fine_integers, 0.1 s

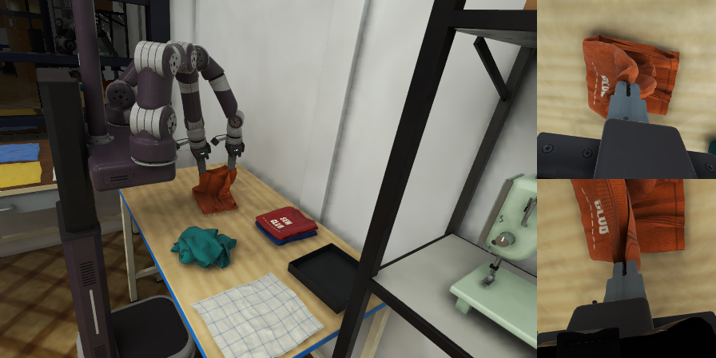R 327 78 169, 22 12 -97, -8 -99 -14, 3. L 456 60 173, 3 14 -99, -24 -96 -14, 2. Base. Camera -178 -1068 711, 55 73 -41, 82 -56 11
32697,7767,16885,-29876,1432,-3264,289,45617,5990,17265,-29796,3597,-257,232,0,0,0

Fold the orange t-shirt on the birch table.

32435,6309,15521,-29181,1757,-3240,28,45360,4543,15927,-29141,3237,-372,70,8,3,-1
